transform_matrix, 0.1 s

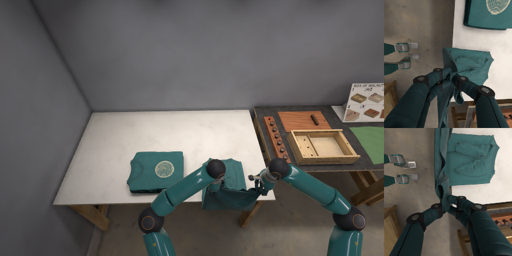R 525 -105 316, 10 2 -99, 99 1 10, 0, tips 0 -7 146, 12 6 147, -12 4 147. L 521 121 310, 10 -1 -100, 100 1 10, 0, tips 0 13 144, 12 0 147, -12 0 146. Base. Camera 137 210 1201, 65 0 -76, 0 -100 -1
right matrix: -0.014 0.994 0.104 0.525 1.000 0.012 0.021 -0.105 0.020 0.105 -0.994 0.316; gripper: 0.000; thumb: 0.000 -0.007 0.146; index: 0.012 0.006 0.147; middle: -0.012 0.004 0.147
left matrix: -0.009 0.995 0.096 0.521 1.000 0.010 -0.006 0.121 -0.007 0.096 -0.995 0.310; gripper: 0.000; thumb: 0.000 0.013 0.144; index: 0.012 0.000 0.147; middle: -0.012 0.000 0.146
base: 0.000 0.000 0.000

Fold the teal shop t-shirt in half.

right matrix: -0.015 0.991 0.131 0.559 1.000 0.012 0.023 -0.104 0.021 0.131 -0.991 0.315; thumb: 0.000 0.025 0.123; index: 0.012 -0.021 0.131; middle: -0.012 -0.022 0.131
left matrix: -0.009 0.993 0.116 0.554 1.000 0.010 -0.003 0.121 -0.004 0.116 -0.993 0.310; thumb: 0.000 -0.017 0.126; index: 0.012 0.025 0.131; middle: -0.012 0.024 0.130
